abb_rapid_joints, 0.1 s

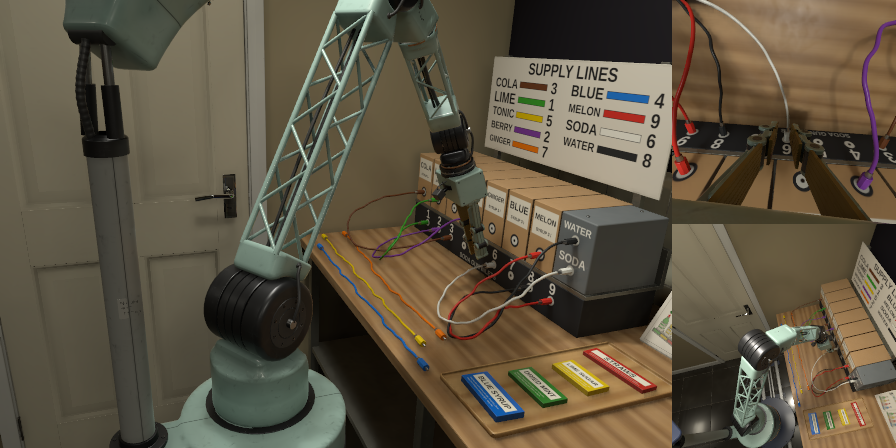R joints 57 27 113 -28 26 60, 392 -685 113, -1 -35 -94, 100 -7 1, 25. Torso joints 24. Base. Camera -791 156 638, 89 -32 -32, -33 -94 2
MoveAbsJ [57.1,27.1,112.6,-27.7,25.8,60.4], vmax, fine, tool0;
g_MoveTo 24.9;
Set_torso [24.0];
Set_base [0.0,0.0,0.0];

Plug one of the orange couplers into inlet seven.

MoveAbsJ [55.4,24.4,115.5,-30.6,29.6,72.8], vmax, fine, tool0;
Set_base [0.0,0.1,0.0];
